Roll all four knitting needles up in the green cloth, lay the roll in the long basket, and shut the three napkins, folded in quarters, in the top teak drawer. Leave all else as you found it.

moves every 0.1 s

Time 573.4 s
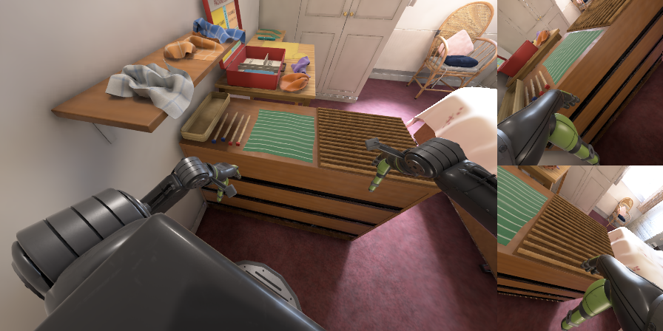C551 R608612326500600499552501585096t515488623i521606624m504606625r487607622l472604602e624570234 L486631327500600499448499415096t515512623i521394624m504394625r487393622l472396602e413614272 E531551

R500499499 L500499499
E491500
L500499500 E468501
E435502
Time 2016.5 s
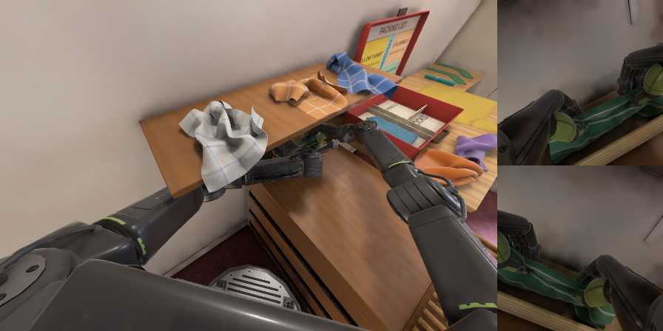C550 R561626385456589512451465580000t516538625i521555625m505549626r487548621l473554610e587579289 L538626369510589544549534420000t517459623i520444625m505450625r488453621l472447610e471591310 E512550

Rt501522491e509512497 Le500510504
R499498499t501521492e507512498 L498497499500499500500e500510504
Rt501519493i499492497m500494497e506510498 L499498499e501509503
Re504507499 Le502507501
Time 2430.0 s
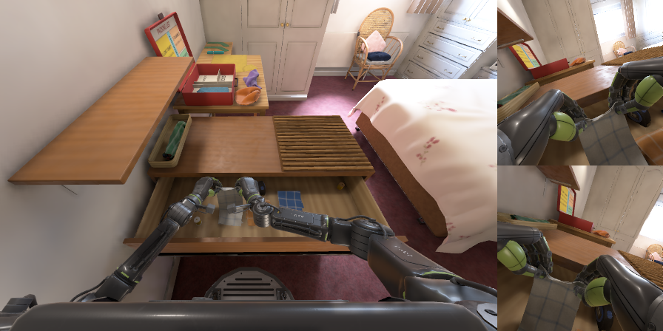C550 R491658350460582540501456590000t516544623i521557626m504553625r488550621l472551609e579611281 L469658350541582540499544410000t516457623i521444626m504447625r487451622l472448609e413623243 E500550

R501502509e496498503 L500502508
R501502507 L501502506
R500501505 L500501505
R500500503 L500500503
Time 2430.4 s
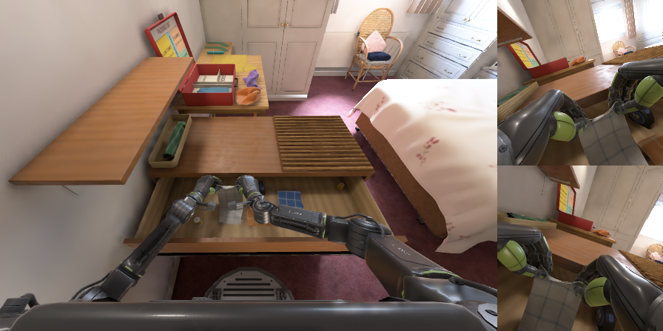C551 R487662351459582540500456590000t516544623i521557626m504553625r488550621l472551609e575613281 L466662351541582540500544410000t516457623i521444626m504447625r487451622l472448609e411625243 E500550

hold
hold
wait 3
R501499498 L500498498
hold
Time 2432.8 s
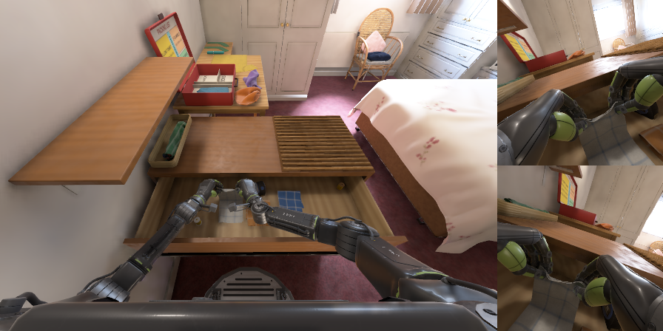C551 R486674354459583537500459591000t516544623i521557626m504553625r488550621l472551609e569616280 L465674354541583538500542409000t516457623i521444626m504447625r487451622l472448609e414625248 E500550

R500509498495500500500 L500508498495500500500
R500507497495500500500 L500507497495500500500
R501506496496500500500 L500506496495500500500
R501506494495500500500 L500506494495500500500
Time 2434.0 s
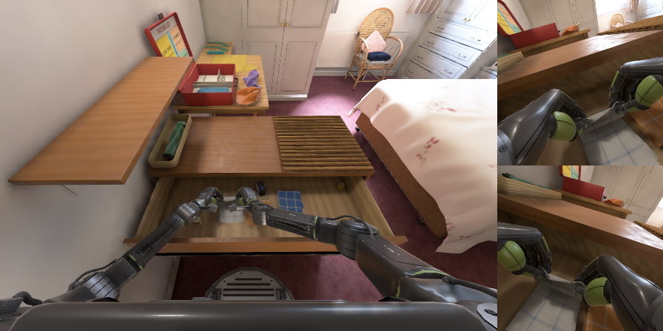C551 R486684345459590517500482598000t516544623i521557626m504553625r488550621l472551609e569615281 L465684345541590517500519402000t516457623i521444626m504447625r487451622l472448609e409622250 E500550

R501504491494500500500 L501504492494500500500
R501504491494500500500 L500504491494500500500
R501504491494500500500 L500503491494501500500
R501503492495500500500 L500503491494501500500
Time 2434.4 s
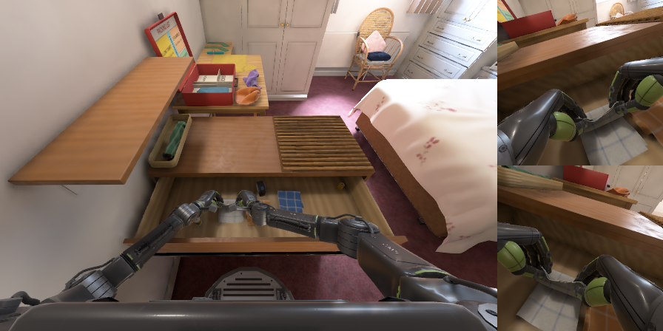C551 R486686341459591508500491600000t516544623i521557626m504553625r488550621l472551609e570615282 L465686341541591509500510400000t516457623i521444626m504447625r487451622l472448609e407621251 E500550

R500503492495500500500e501496504 L500503492495500500500
R501503491495500499500e501496504 L501504491496500500500
R501503491496500500500e501499501 L500504491496500500500
R501504491497500500500e501500500 L500504491496500500500
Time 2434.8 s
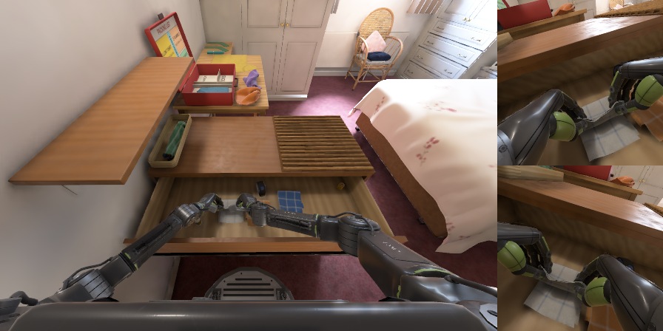C551 R487688337459591502500498600000t516544623i521557626m504553625r488550621l472551609e570614283 L465688337541591503500503400000t516457623i521444626m504447625r487451622l472448609e406620251 E500550

R500504491497500500500 L500503491497500500500
R500502493497500500500 L500502492497500501500
R500501494498500500500 L500501494
R501500497499500500500 L501500497499500500500
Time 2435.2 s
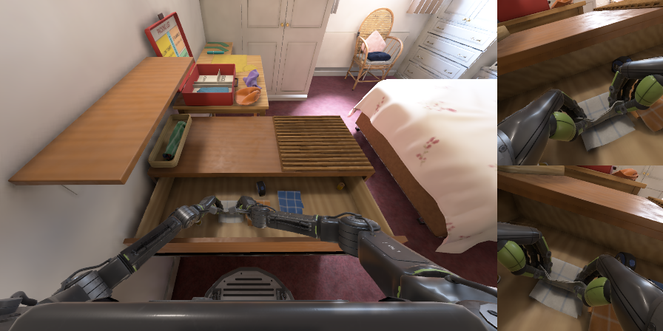C550 R490687336459591499501502600000t516544623i521557626m504553625r488550621l472551609e573612283 L468687336540591498499499400000t516457623i521444626m504447625r487451622l472448609e407618253 E500550

hold
hold
hold
R501498498 L500498499
R501497497499500500500 L500497497499500500500
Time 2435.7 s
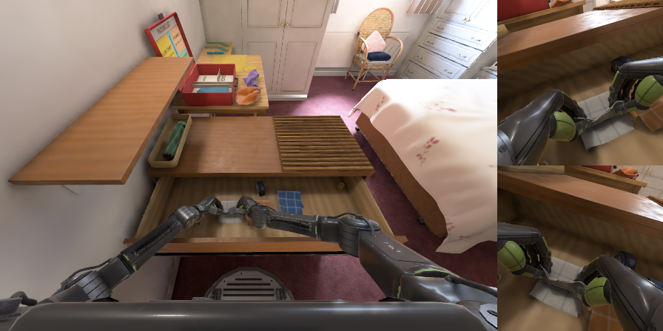C551 R487689334459591498500502600000t516544623i521557626m504553625r488550621l472551609e571614282 L465690333541591498500498400000t516457623i521444626m504447625r487451622l472448609e405620250 E500550

R500497496 L500497496
R500497497499500500500 L500498496499500500500
R501498497t501511495i499490496m501498499r500501500l500502500 L500498497t501488495i499509496m500502498r500498500l500498500
R501498498t500499499i500497498m500503500r500507500l500506500 Lt500500499i500502498m500497500r500493500l500494500
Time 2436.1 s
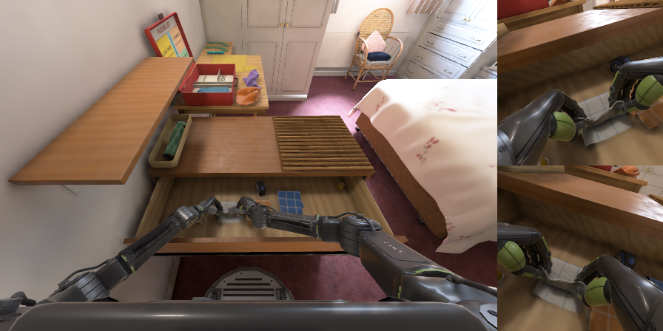C550 R490687334459591497501504600000t516544623i521557626m504553625r488550621l472551609e574611284 L468687334541591497499497400000t516457623i521444626m504447625r487450622l472448609e407618252 E500550

R501499498t499492501i500502499m500506500r500508500l501507500 L501498498t499508501i500498500m500494501r500492500l500491500
R501499498t499489502i500505500m500508501r500509500l500510500 Lt499511502i500496500m500492501r500490500l500492500
R500498498t499489502i500506501m500506501r500507500l500507500 L500499498t499511502i500494501m500493501r500493500l500493500
R500498498t500492501i500506501m500505501r500507500l500508500 L500499498i500494500m500495500r500494500l500494500
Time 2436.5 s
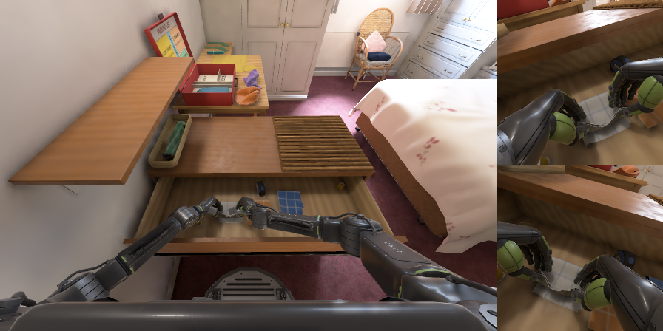C550 R490687334459591497501504600010t515535624i521560625m504560625r488559621l472561609e575611283 L468687334541591497499497400010t515465624i521441625m504440625r487440622l473439609e406618252 E500550

R500498497i500503500m500503500 L501498497t500504500m500497500r500496500
R500498497t500496500i500504500m500504500r500504500l500505500 L501498497t501504500i500496500m500496500r500496500l500496500
R501498497r500503500 L500498497r500496500l500497500
R501498497t500496500i500504500m500504500r500504500l500504500 L500497497t500504500i500496500m500496500r500495500l500495500
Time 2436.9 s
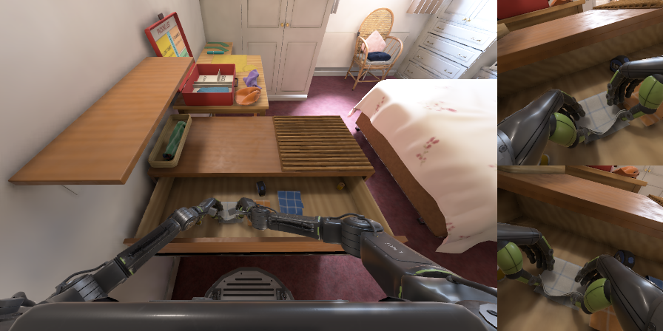C550 R490686333459591497501504600023t515528625i521566626m504566625r488566621l472568609e575612283 L468686333541591497499497400023t515472625i521434625m504434626r487434622l473432609e406618251 E500550

R500498496m500503500 L501497497i500497500m500497500
R500497496t500496500i500504500m500504500r500504500l500504500 L501497497t500504500i500496500m500496500r500496500l500496500
Rm500503500l500503500 L500497497t500504500i500497500m500497500l500497500
R501498499
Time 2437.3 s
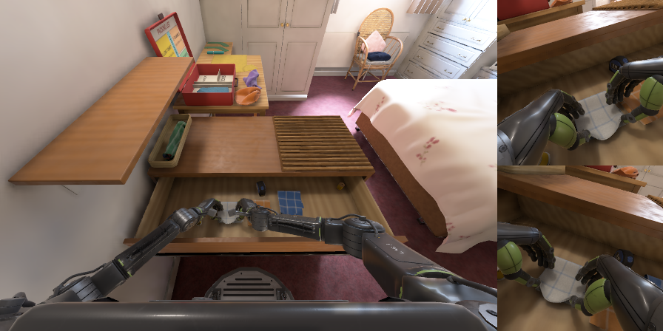C550 R490685331459591497501504600032t514524625i521570626m504570625r488571621l472573609e576612282 L468685332541591497499497400031t515476625i521430625m504430626r487429622l473427609e405618250 E500550

Ri500501500m500501500
R500499499 L501499499
hold
hold
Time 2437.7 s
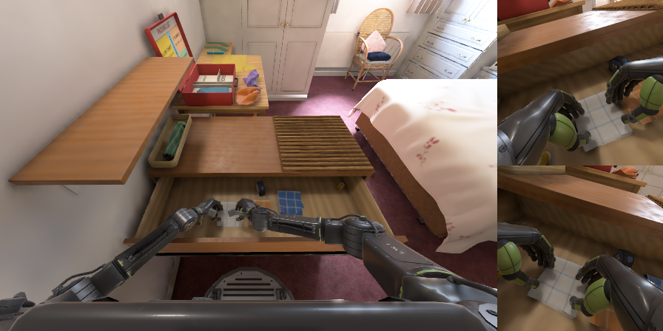C550 R490685331459591497501504600033t514523625i521571626m504571625r488571621l472573609e576612282 L468685331541591497499497400033t515478625i521429625m504429626r487428622l473426609e405618250 E500550

hold
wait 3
R500495499t501499500m500501500r500501500l500501500 L500495499i500499500m500499500r500499500
R500490499501500500500i500501500 L500490499501500500500l500499500
R501487499502500500500 L500487499502500500500
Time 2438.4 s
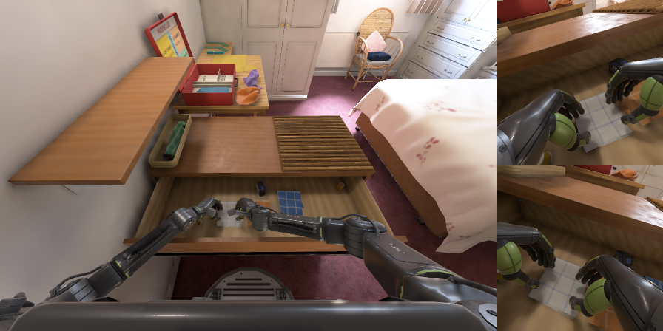C551 R486685329459591497500503600034t515522625i521572626m504572625r488572621l472574609e574614282 L465685329541591498500498400034t515478625i521428625m504428626r487428622l473426609e402619247 E500550

R501486498503500500500t500499500r500501500l500501500 L501486498503500500500t500501500
R501485498503500500500 L501485498503500500500
R501484498503500500500t500499500i500501500m500501500e506496503 L500484499503500500500i500499500m500499500r500499500l500499500
R500482500504500500500 L500482499504500501500
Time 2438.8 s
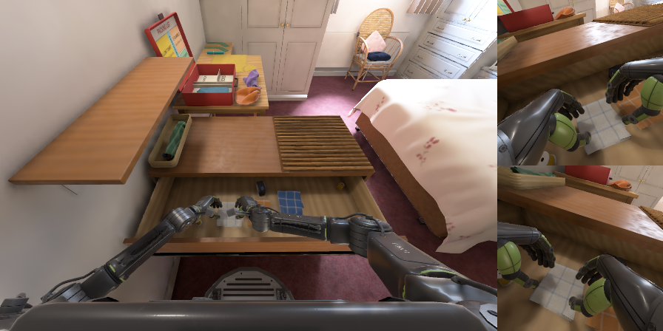C550 R490676331460591502501498600036t515522625i521572626m504573626r488573621l472575609e579610283 L468676331541591502499502400036t515479625i521428625m504428626r487427622l473425609e403617247 E500550

R500481500504500500500t500499500l500501500 L501480499505500501500t500501500
R501479499505500500500 L501477500506500500500
R502478499507500500500r500501500 L501476500506500500500
R501477500508500500500 L501474501508500501500
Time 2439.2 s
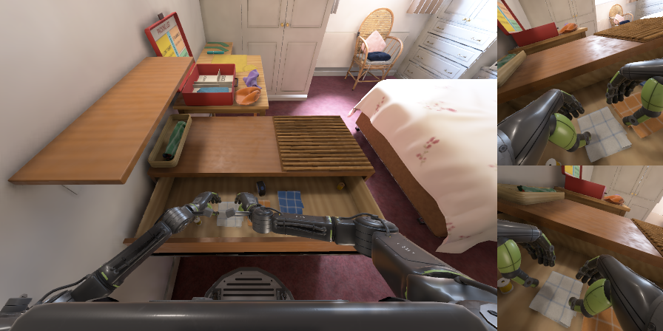C550 R490667331460591510501489599037t515521625i521573626m504573626r488573621l472576609e582610282 L468666332540591510499512401037t515479625i521427625m504427626r487427622l473425609e402616244 E500550

R501476501508500499500t500499500i500501500m500501500e505496501 L502474501508500501500i500499500m500499500r500499500l500499500e496498493
R502476500508500499500e505495502 L502473501509500500500
R502475500509500499500r500501500l500501500e505497501 L501474501509500501500t500501500
R502476500508500499500e504498500 L501476500508500501500
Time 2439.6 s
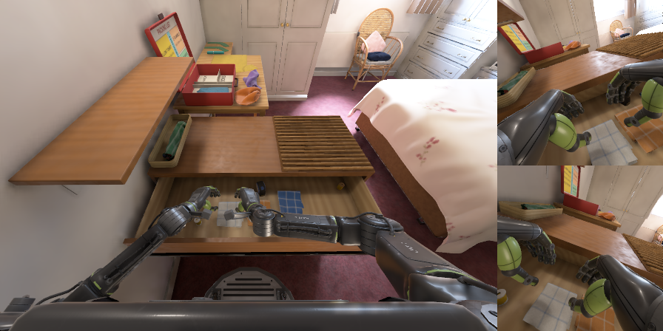C550 R491657332462590522501476597039t515520625i522574626m504574626r488574621l472576609e584608283 L469655333539589522499525403038t515480625i521426625m504426626r487426622l473424609e401616240 E500550

R502477501508500499500t500499500e504498501 L502478500508500501500i500499500m500499500
R502479502508500499500e503497501 L501481500507500501500
R503481502507500499500t500498500i499501500m500501500r500501500l500501500e503497501 L501484500506500501500i499500500
R506481502506500500500e505496501 L500487499506499502500i500501500
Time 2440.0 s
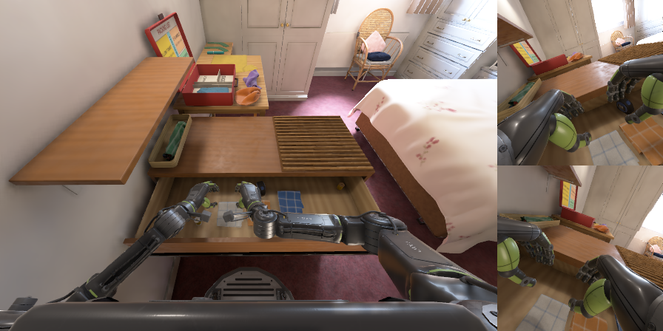C550 R492648334463587532501466594040t515519625i521574626m504574626r488575621l472577609e585607283 L469648333538587531499534406039t514480625i521426625m504425626r487426622l473424609e401616237 E500550

R508482502506500500500t500498500i500502500m500502500r500502500l500502500 L500490498505499502500i500501500m500501500
R513482504506501499500 L499491497505499502500
R519482505506501498500t500498500i500502500m500502500r500502500l500502500 L497491496505499502500t501499500i500501500r500501500l500501500
R523482506506501499500 L496491495504499503500m500501500
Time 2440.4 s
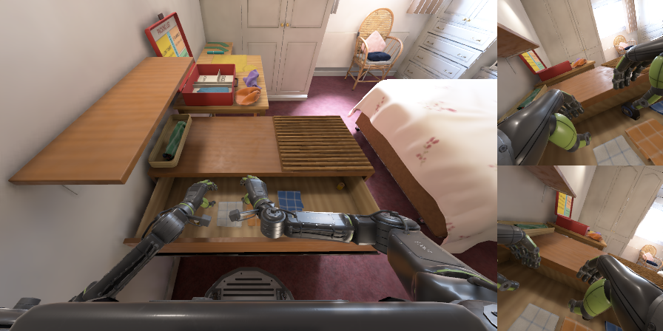C550 R499640336465585540501458591045t515517625i521576626m504577626r487577621l472579609e590605283 L467644332534586538499541409038t515480625i521427625m504426626r487426622l473424609e402617233 E500550

R527483506506501499500t500498500i500502500m500502500r500502500l501502500e523487496 L495491494504498504500
R531484507506501499500e526484495 L494492494504498504500
R533483507506501499500t500498500i500502500m500502500l500502500e528483492 L493493494504498504500t500499500i500501500m500501500r500501500
R536483508505501498500r500501500 L493493493504498504500
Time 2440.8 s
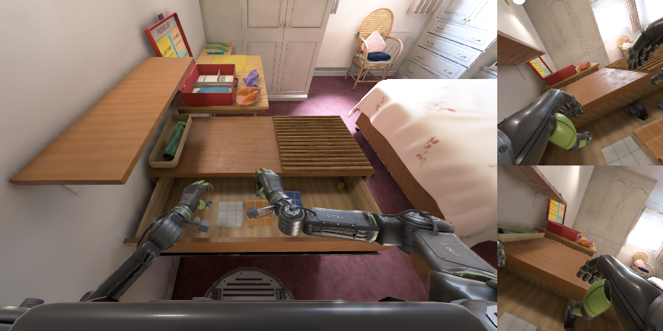C550 R512633339467581548501450586049t515515625i521578626m504579626r487579621l472581609e601599280 L464641330528585544499546411036t515479625i521428625m504428626r487427622l473425609e402617228 E500550

R538484509505501498500i500502500r500502500l500501500 L493493493504498504500t500498500l499501500
R539485509505501499500m500501500l500501500 L492494493504497504500t500499500
R539485508505501499500t500498500i500502500m500502500r500502500l500502500e529478484 L492494492504497504500i500501500m500501500r500501500l500501500
R539486508505501499500e527476484 L492494492504497504500l500501500
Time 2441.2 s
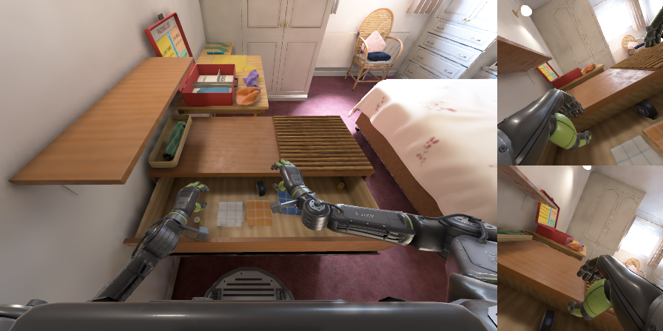C550 R527627343470579554501444583051t515514625i521580626m504580626r487581621l472583609e614590273 L461638328522584550500551414035t515478625i521428625m504428626r487428622l472426609e403616222 E500550

R539486509505501498500t500498500 L492494493503498505500t500498500l500501500
R538487508504501498500i500501500r500501500l500501500 L491495494503498505500t500499500
R536488508504501499500t501498500i500502500m500502500r500502500l500502500 L492496494503497504500t500498500i500501500m500501500r500501500l500501500
R534489508504501499500 L493496493503497503500t499500500
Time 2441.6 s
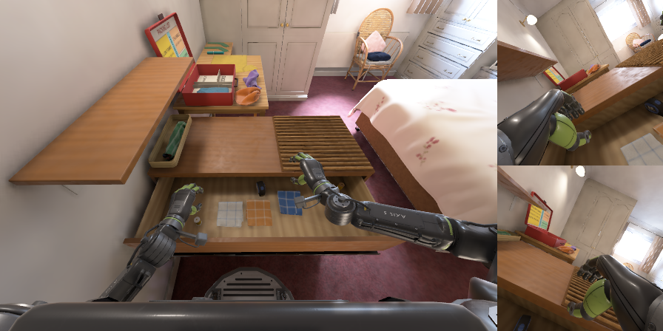C550 R546621347472575560501438578055t515512625i521582626m504582626r487583621l472585609e623580265 L456636325514582555499556417032t515476625i521430625m504429626r487429622l472427609e405616216 E500550

R532489507504501499500t500498500i500502500m500502500r500502500 L493496494502498503500t500499500m500501500l500501500
R528491506503501499500 L494497495502499503500
R524492506502501499500t500498500i500502500m500502500r500502500l500501500 L494497496502498503500i500501500m500501500r500501500l500501500
R519494505502500499500i500501500 L495498497
